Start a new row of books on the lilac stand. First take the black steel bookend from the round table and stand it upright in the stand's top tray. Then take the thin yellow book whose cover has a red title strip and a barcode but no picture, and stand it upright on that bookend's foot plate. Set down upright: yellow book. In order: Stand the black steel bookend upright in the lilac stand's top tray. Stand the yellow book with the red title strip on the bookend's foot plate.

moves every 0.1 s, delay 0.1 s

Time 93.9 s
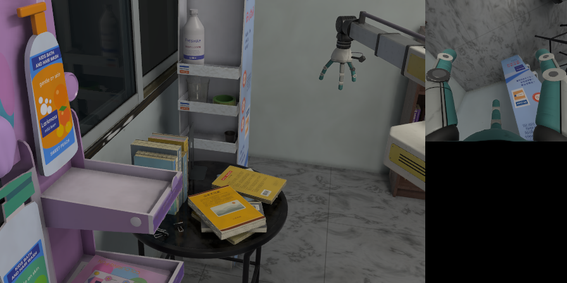C526 R641659727500600500407500463142t500418647i571541647m429541647e644597703

hold
R498500499500501500500t500504500i497498500m503498500
R494500498500504500500t500507500i494497500m506497500
R488500495500508499500t500510500i491495500m509495500
R480500491501513498500t500511500i491495500m509495500
R472500487502518498500t500509500i491495500m509495500
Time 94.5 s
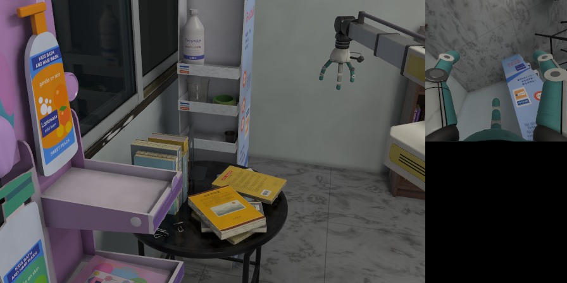C526 R638659726500600500405500469134t500425647i565538647m435538647e641597702

R467500483502522498500t500507500i491495500m509495500
R463500481502525497500t500505500i491495500m509495500
R462500480502526497500t500505500i491495500m509495500
R463499479503527498500t500506500i491494500m509495500
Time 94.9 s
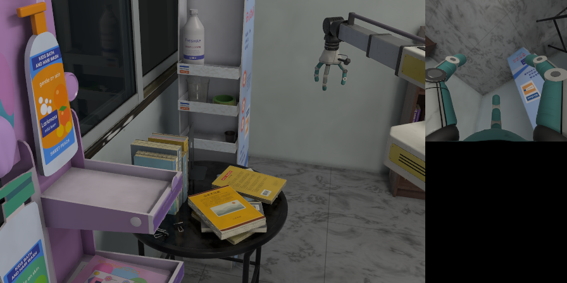C526 R626658720504600502400504498111t500435647i554531647m446531647e628597695

R464499478504527499500t500507500i491494500m509494500
R464499477504527499500t500508500i491494500m509494500
R464500477504526498500t500508500i490495500m510494500
R466500477505526499500t500508500i490494500m510494500
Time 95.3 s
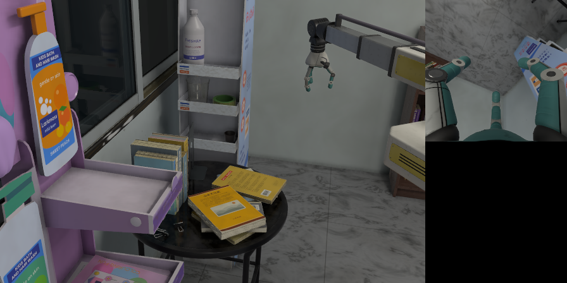C526 R611658711508600504407506535089t500443647i544525647m456525647e613597685

R467499476505526499500t500508500i495498500m505498500
R467499475506527500500t500508500i495497500m505498500
R467499475506527500500t500509500m503498500
R469499475506526501500t500505500
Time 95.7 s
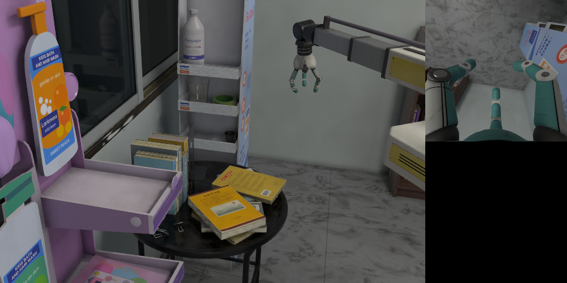C526 R597658702512599508426504567071t500453647i536521647m464521647e599597674

R470498474506526501500t500505500
R471498474507526501500t500503499i496498499m504498499
R470499473508526502500t500507498i491495497m509495497
R471499474508526503500t500501500i499500500m501500500
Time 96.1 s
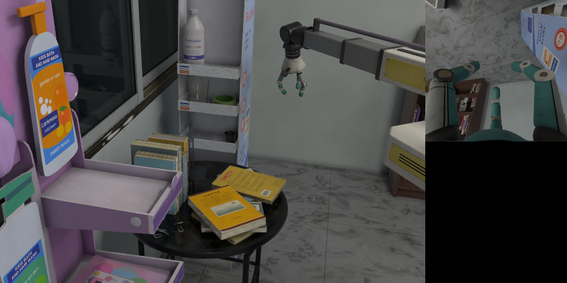C526 R585657691515598512455496589062t500459647i533519647m467519647e587597662

R471499475508526503500t500501500i502501500m498502500
R470499477507526503500t500499501m495503501
R469498478508526503500
R469498478508525504500
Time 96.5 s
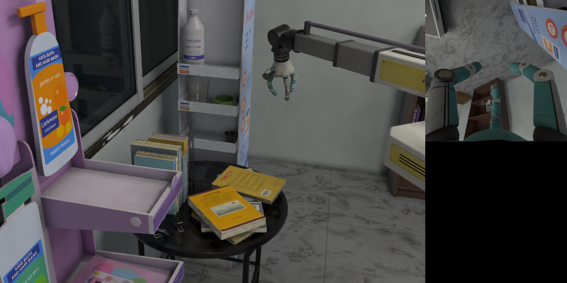C526 R572657681517597517490485598058t500462646i531518646m468518646e576597650

R468498479508525505500
R467498480508525506500
R465497481509525506500
R464497481509525506500
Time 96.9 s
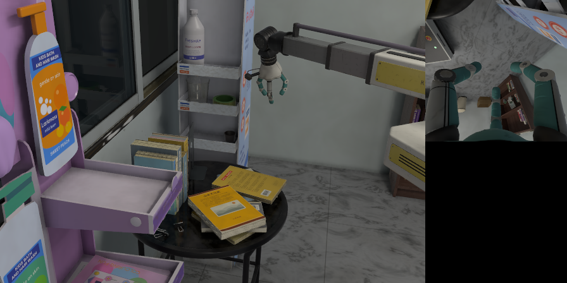C526 R559656673518596522526474593060t500462647i532519646m467519646e564597640

R464497482509525507500
R462498483509525507500
R461498483509525508500
R459498483509525508500
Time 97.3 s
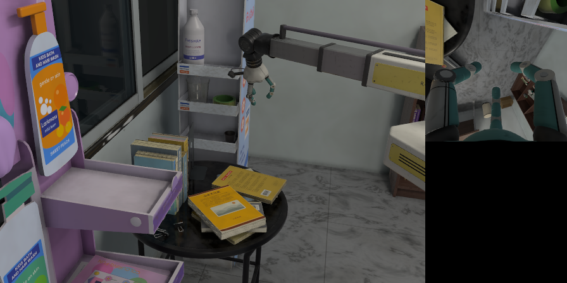C526 R544655665519594528558467574060t500462647i532519646m467519646e551597631

R458498483509524509500
R456498483509524509500
R455498483509524510500
R453497482509524511500
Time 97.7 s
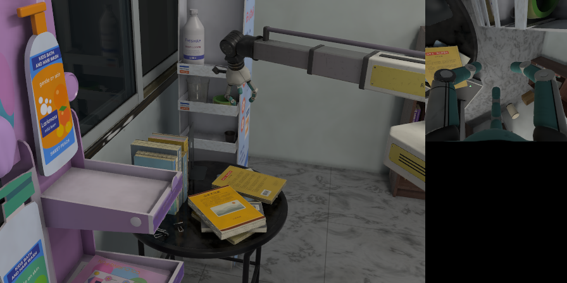C526 R527654659518592533583467545060t500462647i532519646m467519646e535597623

R451497482509523512500
R451497482509523512500
R451497482508522511500
R456498483507519510500
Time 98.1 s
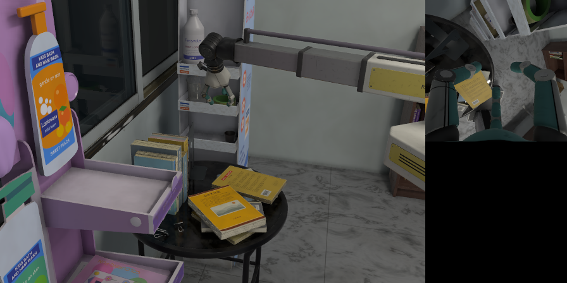C526 R507653652516591539597478511060t500462647i532519646m467519646e518597614

R463498486505515509500
R474498490504511507500
R483498494503507504500
R491499496501504502500
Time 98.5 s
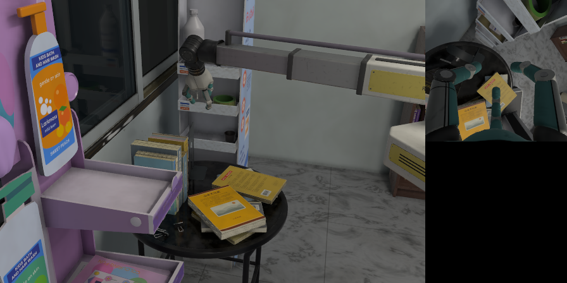C526 R492652646515589543599490487060t500462647i532519646m467519646e505597607

hold
hold
hold
R497499501501500500500
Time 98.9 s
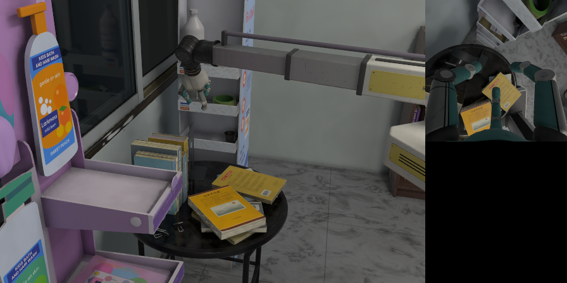C526 R490652645515589544598492484060t500462647i532519646m467519646e502597606

R492499502
R485498503502501500500
R481498504503502500500
R482498504
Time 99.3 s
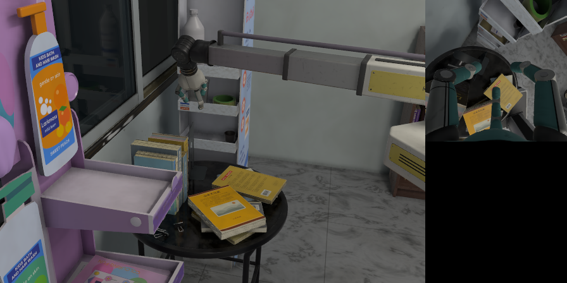C526 R485651646515588545598492483060t500462647i532519646m467519646e499597606

R488498502501501500500
R495498501501501500500
hold
hold
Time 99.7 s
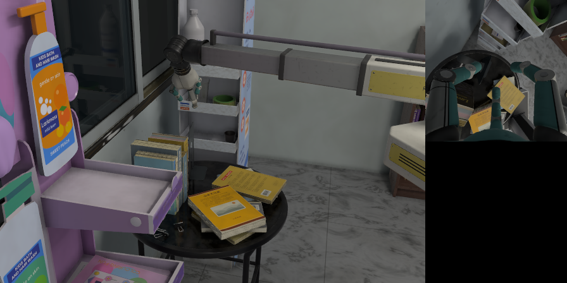C526 R481650647516587547598492481060t500462647i532519646m467519646e494597606

hold
R500502500
R500506500e499507500
R500513500e499513500
R500519500e499519501
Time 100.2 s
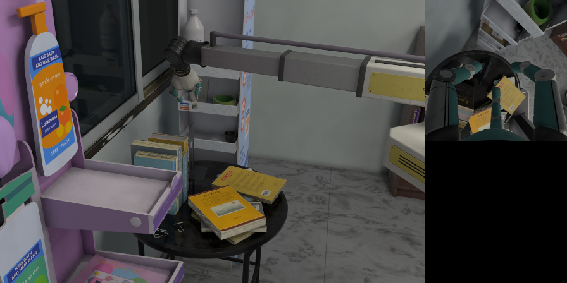C526 R481652647516587547598492481060t500462647i532519646m467519646e494598606

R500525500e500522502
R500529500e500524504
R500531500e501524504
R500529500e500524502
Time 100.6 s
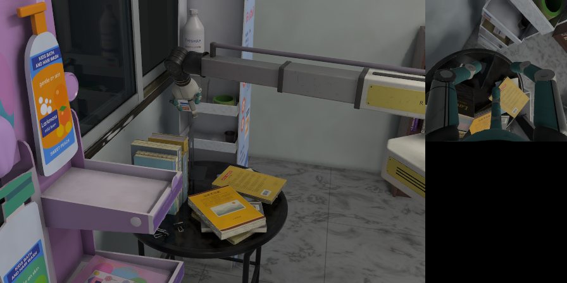C526 R481662647516587546598493481060t500462647i532519646m467519646e494607607

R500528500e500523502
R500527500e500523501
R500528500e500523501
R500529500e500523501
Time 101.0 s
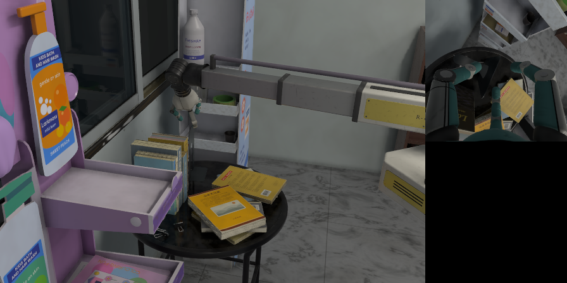C526 R481672647516588546598493481060t500462647i532519646m467519646e494617607

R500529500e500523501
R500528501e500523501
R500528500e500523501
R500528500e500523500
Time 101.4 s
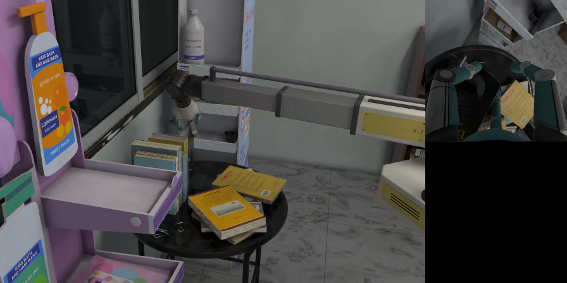C526 R481682647516588546598493481060t500462647i532519646m467519646e494627607

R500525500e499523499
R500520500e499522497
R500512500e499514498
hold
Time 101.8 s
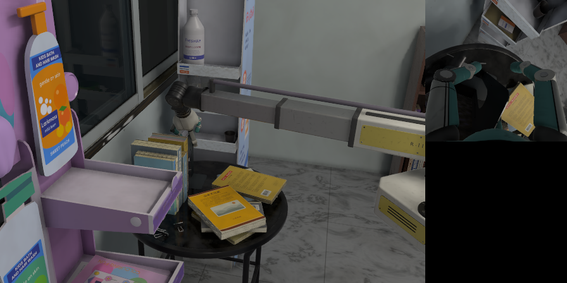C526 R481691647516587547598492481060t500462647i532519646m467519646e493636607

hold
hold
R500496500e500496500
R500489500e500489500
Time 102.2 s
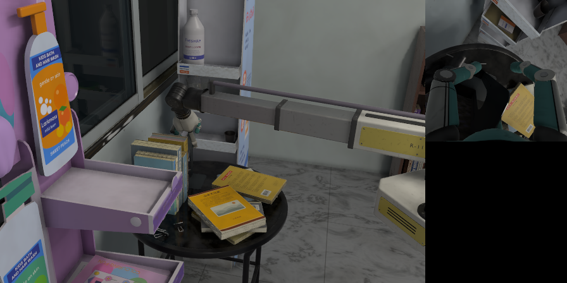C526 R481691647516587547598492481060t500462647i532519646m467519646e493638606

R500480500e500482499
R500473500e499477498
R501468500e499476496
R501470500e499476497
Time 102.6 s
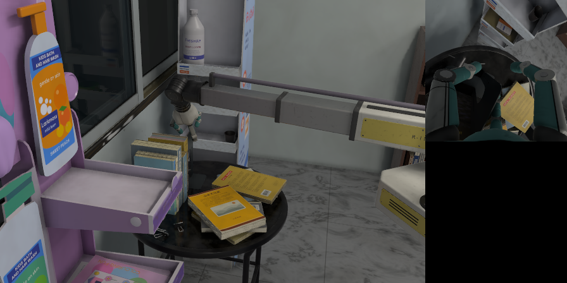C526 R481683647516586548598492481060t500462647i532519646m467519646e493631606

R500472499e499477499
R500472500e499477500
R500474500e500477501
R500478500e501477503
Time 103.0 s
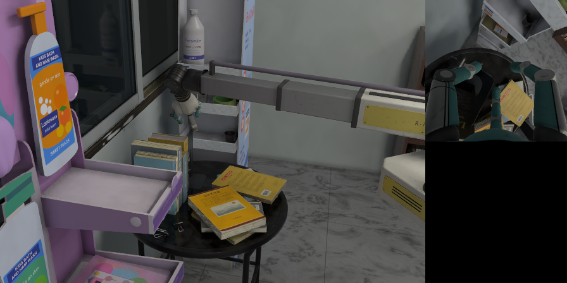C526 R481672647517586549598492481060t500462647i532519646m467519646e493621605

R500487500e500485503
hold
hold
hold
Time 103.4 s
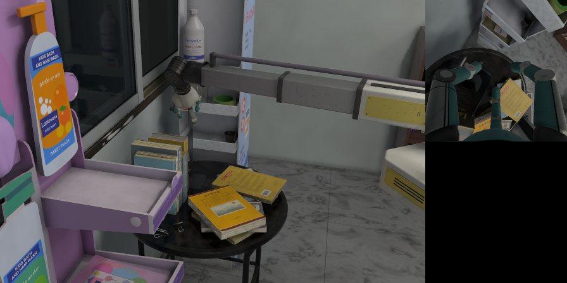C526 R481668647516587547598492481060t500462647i532519646m467519646e493615606

hold
R500500501500497500500
R500500501500494500500
R501500501500489500500
R501500501499484500500
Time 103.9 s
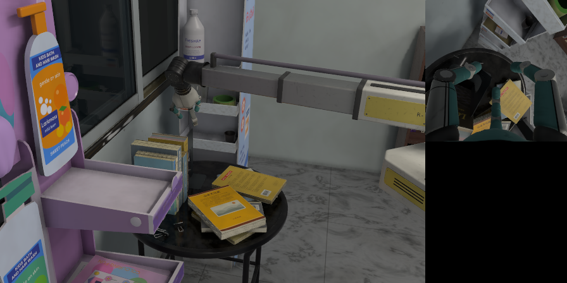C526 R481668647514587548599492485060t500462647i532519646m467519646e494615606

R501500500499478499500
R501501499499473499500
R501501496499470500500
R501501494498469500500
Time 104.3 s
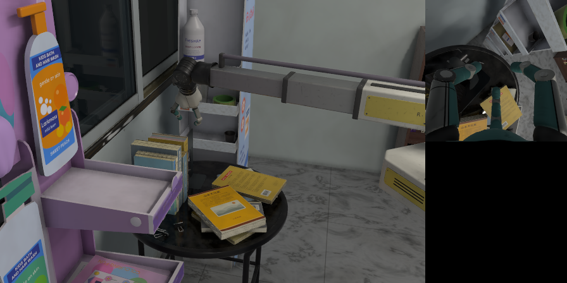C526 R481668647501587549599491514060t500462647i532519646m467519646e502615605

R500501493498469500500
R500501493499469500500
R500500495500470500500
R500499495500471500500
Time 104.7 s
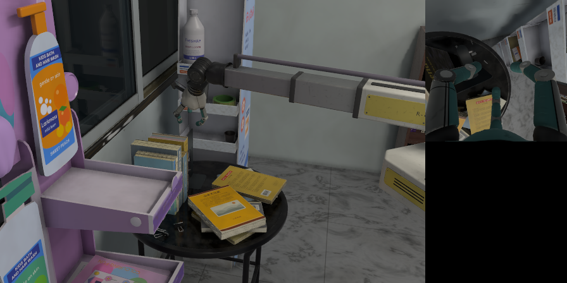C526 R480669644481588543584492554060t500462647i532519646m467519646e514615605

R499500496500472500500
R500499496500473500500
R501500496500473500500
R501500495500473500500
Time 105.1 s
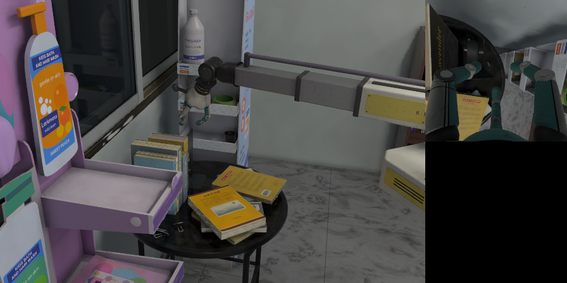C526 R480669642466588532556492582060t500462647i532519646m467519646e522615609

R501501494500474499500
R500500495500474499500
R499500494499473500500
R499499495499472500500
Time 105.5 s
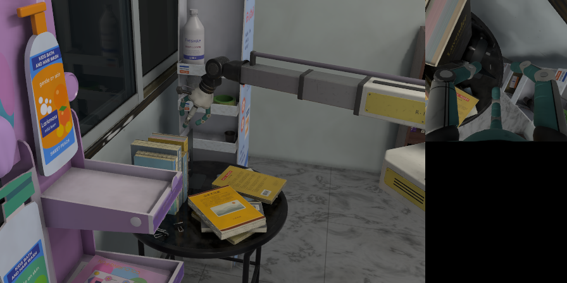C526 R480669639457588518522492597060t500462647i532519646m467519646e527615614

R499499496500472500500
R499499495500471500500
R500500495500470500500
R501501495500469500500
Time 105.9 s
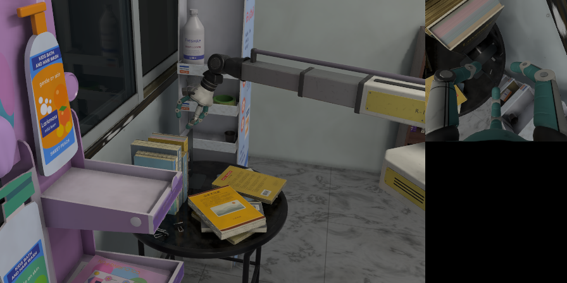C526 R479669636453588499483492598060t500462647i532519646m467519646e528614622

R501501494500467500500
R500500493499466500500
R499498493499465501500
R499498493498465501500
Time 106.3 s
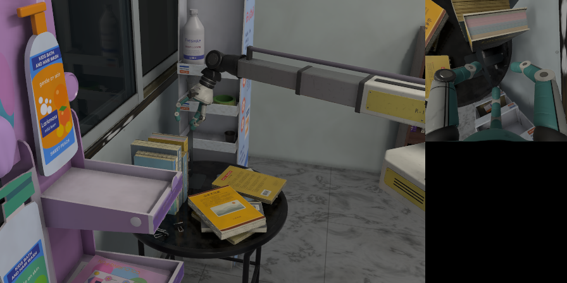C526 R479669633458588478441492581060t500462647i532519646m467519646e525615631

R500498495498466501500
R501498497499469501500
R502498499499474501500
R503498500499480500500
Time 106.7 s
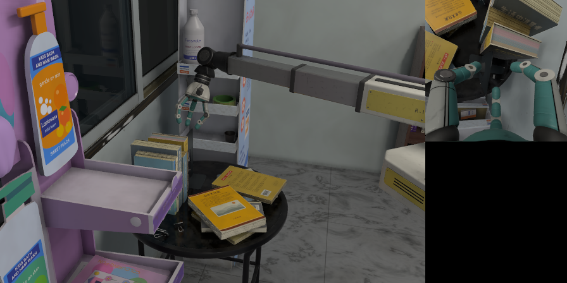C526 R480668631471587459411492546060t500462647i532519646m467519646e517615640

R502499501499486500500
R502499501500491500500
R501500500
hold
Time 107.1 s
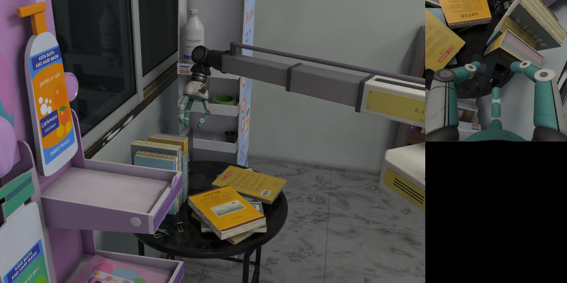C526 R481668631481586453403492525060t500462647i532519646m467519646e512615644

hold
R500502500
R500508500e500508500
R500516500e500516500
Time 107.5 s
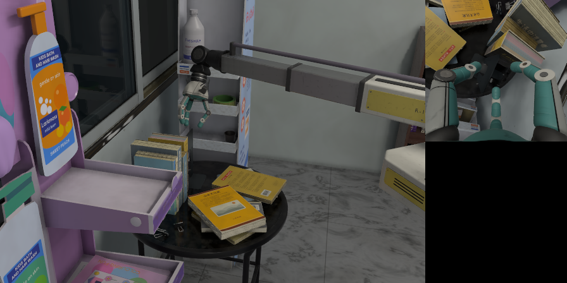C526 R481668631481586453403492524060t500462647i532519646m467519646e512615644

R500524500e499521498
R500529500e498524497
R500530500e498524497
R500529500e499524498
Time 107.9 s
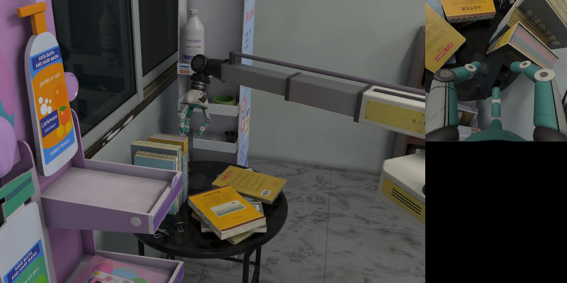C526 R481677631482587454403492524060t500462647i532519646m467519646e512623643

R500528500e499523499
R500528500e500523500
R500524500e500523502
R500517500e501520503
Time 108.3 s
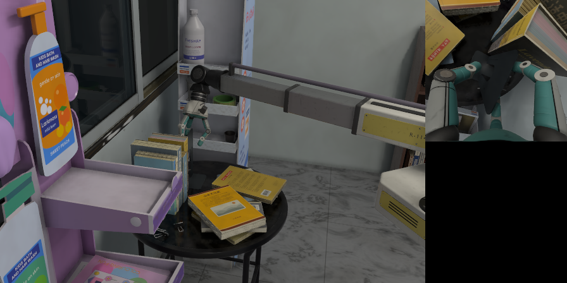C526 R481688631482587454403492524060t500462647i532519646m467519646e512633643

hold
R500501500
hold
hold
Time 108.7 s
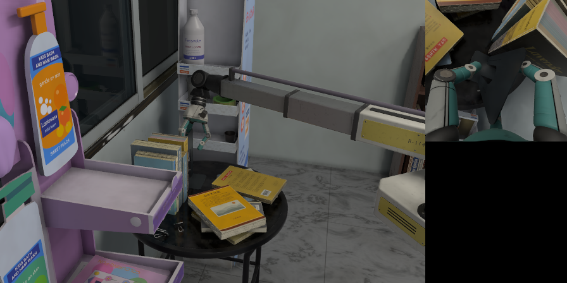C526 R481691631481586453403492524060t500462647i532519646m467519646e512638644

hold
Rt500513500i492496501m508495501
Rt500509503i494497502m506497502
Rt500511501i494497502m506496502
Rt500513499i492495500m508495500
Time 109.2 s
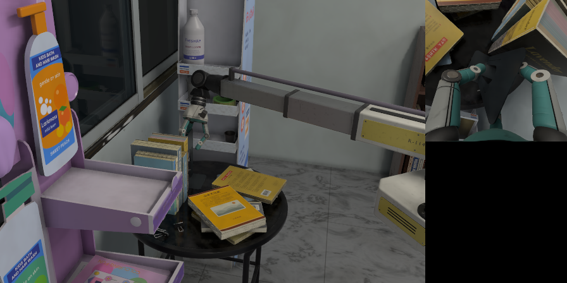C526 R481691631481586453403492524047t500471648i528516648m472516648e512637644

Rt500516496i491495499m509495499
Rt500516497i491494499m510494499
Rt500515496i492495499m508495499
Rt500515495i494496499
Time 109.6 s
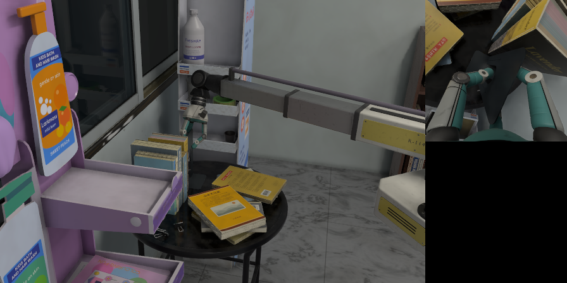C526 R481691631481586453403492524022t500488645i519511647m481511648e512637644

Rt500513495i494496498
Rt500512495i497498499m502499499
Rt500515493i497496498m503498498
Rt500515493i497494498m504495497
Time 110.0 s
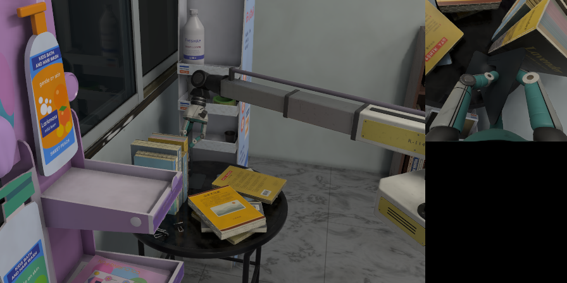C526 R481691631481586453403492524011t500498643i515511647m484511647e512637644

Rt500516491i497491497m505492496
R500498500t500516489i497488496m505488495
R500495500i497485495m506484494
R501491500e500491500
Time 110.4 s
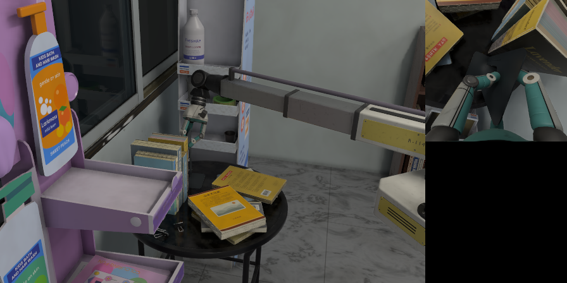C526 R481690631481586453403492524010t500500643i515512647m484513647e512637644

R501487500e500487500
R501483500e500484501
R500479500e500480501
R500476500e500478501
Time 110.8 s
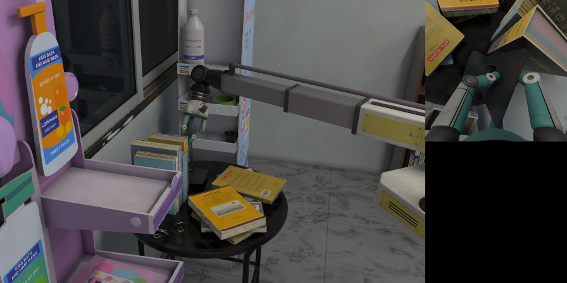C526 R481685631481586453403492524010t500500643i515512647m484512647e512633644

R500473500e500476502
R500470500e501476504
R501470500e501477504
R501471500e501477502
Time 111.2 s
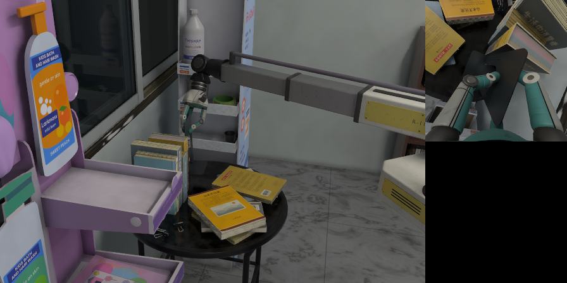C526 R481674631481585452403492524010t500500643i515512647m484512647e512623644

R500471500e500477501
R500470500e500477502
R500471500e500477501
R501471500e500477501
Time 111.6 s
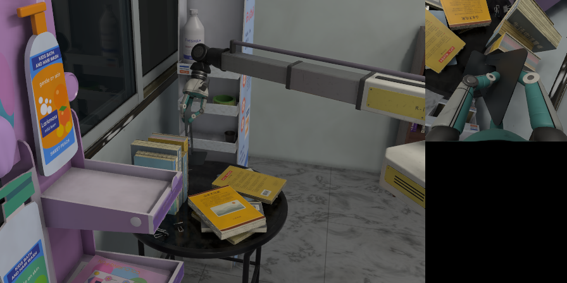C526 R481664631481585451403492524010t500500643i515512647m484512647e512613645

R500472500e500477500
R500472500e500477501
R500471500e500477501
R501471500e500477501
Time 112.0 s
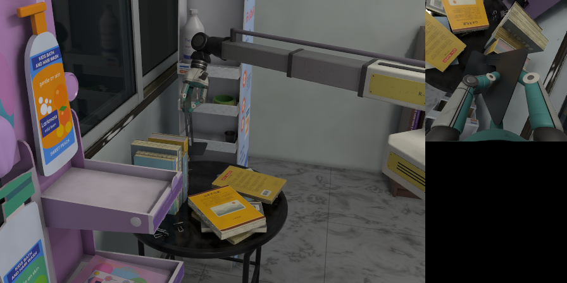C526 R481654631481585451403492524010t500500643i515512647m484512647e512603645

R501471500e500477501
R500470500e500477501
R500472500e500477501
R500472500e500477500
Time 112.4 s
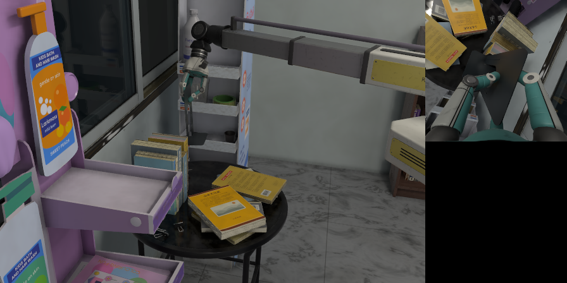C526 R481644631481585451403492524010t500500643i515512647m484512647e512593645

R501471500e500477500
R500471500e500477501
R500471500e500477501
R500471500e500477501
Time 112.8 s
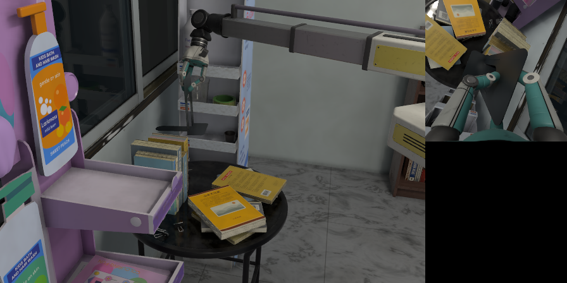C526 R481634631481585451403492524010t500500643i515512647m484511647e512583645

R501472500e500477500
R501471500e500477501
R500472500e500477501
R500471500e500477501
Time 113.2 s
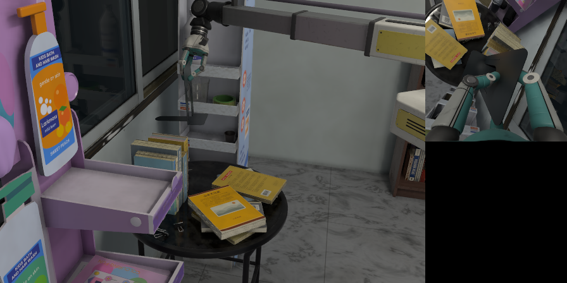C526 R481624631481585451403492524010t500500643i515512647m484511647e512573645

R500472500e500477501
R501471500e500477501
R501471500e500477501
R501472500e500477501
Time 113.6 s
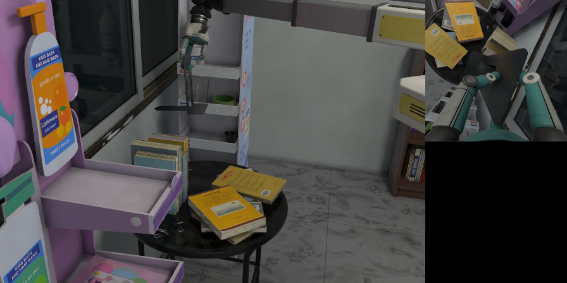C526 R481614631481585451403492524010t500500643i515512647m484511647e512563645

R500471500e500477501
R500472500e499477500
R500474500e499477499
R500478500e499477497
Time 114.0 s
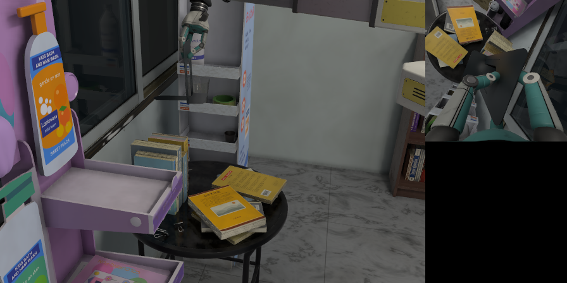C526 R481604631481585452403492524010t500500643i515512647m484512647e512553645

R500482500e499482498
R501488500e500488499
R501493500e500494500
Re500498500
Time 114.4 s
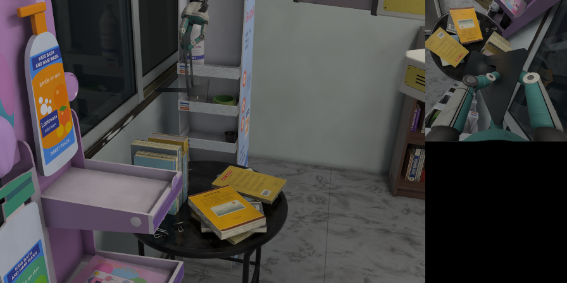C526 R481598631481586453403492524010t500500643i515512647m484512647e512545644

hold
hold
R499500497
R498499493
R497499486
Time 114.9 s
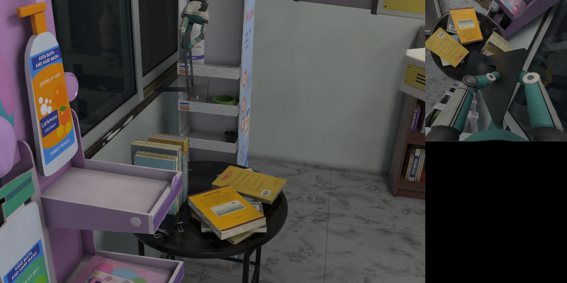C526 R481598630481586453403492524010t500500643i515512647m484511647e512544643

R495499480
R494500472
R492500464
R491499455500501501500
